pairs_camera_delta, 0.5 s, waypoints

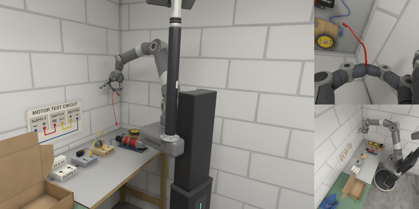R -356 -117 1690, -30 79 53, -92 -39 5, 0, tips 0 -11 159, 30 103 173, 0 7 162, -30 95 176. Base. Camera 1561, 3 -98 -22

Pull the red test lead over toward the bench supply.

position x=+0 y=+0 z=+0 thumb thumb_x=+0 thumb_y=+19 thumb_z=-14 index index_x=+0 index_y=+5 index_z=-3 middle middle_x=+0 middle_y=-31 middle_z=-26 ring ring_x=+0 ring_y=+0 ring_z=+0 | base forward=+0 left=+0 turn_left=+0.0
